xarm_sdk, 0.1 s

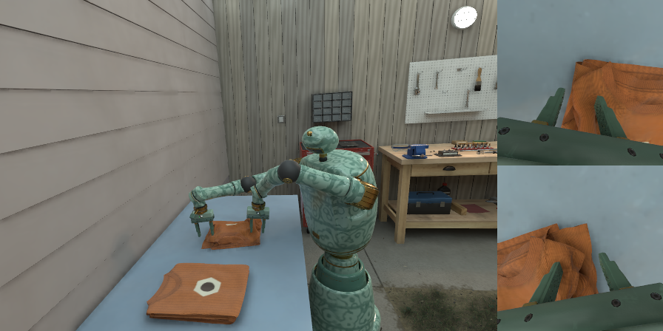R 680 -210 58, -6 7 -100, 92 -39 -9, 58. L 433 -114 61, 9 -4 -99, 91 -40 10, 48. Base. Camera 850 1018 723, -32 -91 -25, -93 35 -7
right.set_servo_cartesian([679.9, -210.1, 57.7, -175.1, -2.1, 66.6])
right.set_gripper_position(452)
left.set_servo_cartesian([432.5, -113.7, 60.7, 174.1, 0.0, 66.4])
left.set_gripper_position(374)
base.move(0.0, 0.0, 0.0)

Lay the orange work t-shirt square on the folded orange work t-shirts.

right.set_servo_cartesian([680.2, -209.7, 40.7, -175.1, -2.1, 66.6])
left.set_servo_cartesian([432.0, -113.7, 43.4, 174.0, 0.0, 66.4])
